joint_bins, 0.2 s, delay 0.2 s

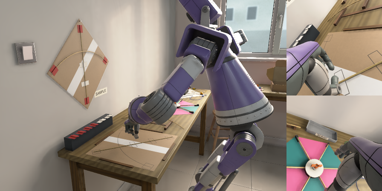R joints 83 109 -91 124 -139 40 -110, 335 -484 195, 0 0 -100, 89 -45 0, 96, tips 15 -12 123, 21 106 124, 4 106 125, -13 107 122. L joints 41 60 -57 114 36 -38 19, 392 180 41, 0 0 -100, -79 61 0, 7, tips 17 -31 106, 18 -63 107, 6 -43 74, -10 -40 66. Torso joints 467. Base. Camera -157 1078 561, 46 -85 -27, -88 -47 -2

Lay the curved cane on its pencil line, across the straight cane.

128 128 128 128 128 128 128 255 128 128 128 128 128 128 128 128 128 128 128 128 128 128 128 128 128 128 128 50 128 138 138 125 115 140 128 128 128 128 128 128 128 128 128 128
